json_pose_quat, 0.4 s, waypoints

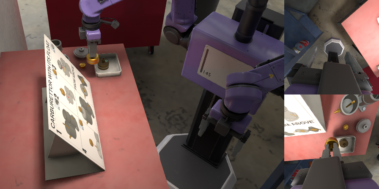R 337 -468 144, 1 1 -100, -58 -82 -1, 13. L 470 135 248, 0 0 -100, 0 -100 0, 94. Base. Camera 1045 214 947, -59 -36 -72, -60 80 10
{"right": {"position": [0.337, -0.468, 0.144], "rotation": [0.005, -0.953, 0.304, -0.002], "gripper": 0.013}, "left": {"position": [0.470, 0.135, 0.248], "rotation": [0.000, 1.000, 0.000, 0.001], "gripper": 0.094}, "base": [0.000, 0.000, 0.000]}

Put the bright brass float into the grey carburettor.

{"right": {"position": [0.382, -0.607, 0.142], "rotation": [0.001, -0.930, 0.367, 0.001], "gripper": 0.009}, "left": {"position": [0.471, 0.135, 0.247], "rotation": [0.000, 1.000, 0.000, 0.000]}}
